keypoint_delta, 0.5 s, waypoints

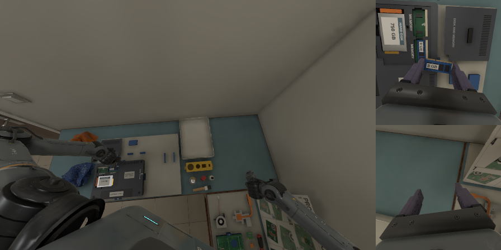R 400 837 -15, 43 88 19, 42 -1 -91, 80. L -500 911 102, -29 96 2, 8 1 100, 67. Base. Head 25 68. Camera 1015, 0 93 37, 100 0 0

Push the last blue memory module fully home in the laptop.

R500500499 L436498464574503509482505555 B500500500
